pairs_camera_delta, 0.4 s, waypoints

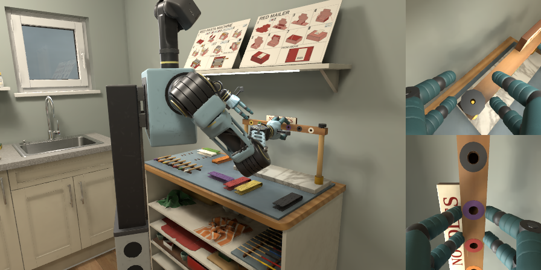R 378 -38 1255, 70 -17 69, 3 98 20, 21, tips 19 -18 131, 19 19 131, -19 19 131, -19 -18 130. L 240 -110 1429, 77 64 8, -6 20 -98, 42, tips 19 30 131, 19 -29 131, -19 -29 131, -19 29 131. Base. Camera 1368, -2 -98 -20

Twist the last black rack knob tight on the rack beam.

R: position x=+1 y=+4 z=+1 rotation rx=-0.2 ry=+0.0 rz=+0.2 grip=-15 thumb thumb_x=+0 thumb_y=+32 thumb_z=-18 index index_x=+1 index_y=-44 index_z=-31 middle middle_x=+0 middle_y=-44 middle_z=-31 ring ring_x=+1 ring_y=+46 ring_z=-37 | L: position x=-1 y=-4 z=+5 rotation rx=-0.5 ry=-34.6 rz=-7.7 grip=-27 thumb thumb_x=+0 thumb_y=-15 thumb_z=-4 index index_x=+0 index_y=+23 index_z=-7 middle middle_x=+0 middle_y=+22 middle_z=-7 ring ring_x=+0 ring_y=-22 ring_z=-6 | base forward=+0 left=+0 turn_left=+0.0
